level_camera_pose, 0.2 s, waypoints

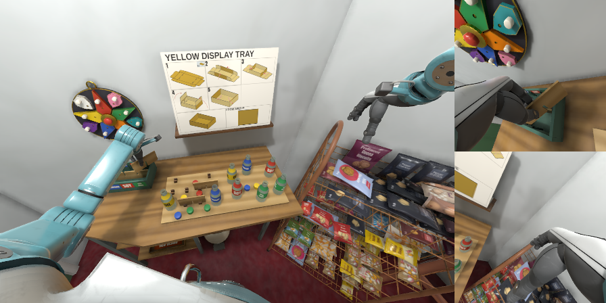R 385 257 367, 0 100 0, 26 0 96, 96, tips 15 -12 123, 21 106 124, 4 106 125. L -392 512 454, 0 100 -4, 80 -2 -59, 0, tips 15 -40 125, 21 -55 126, 4 -55 125. Base. Camera 652, 0 70 72, 100 0 0
R596564342500600500526500596096t500500500i500500500m500500500 L402628363500600496580498441000t500500500i500500500m500500500 B500500500

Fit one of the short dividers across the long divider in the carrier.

L393628363498600497589501455000t501488496i500507497m500503498
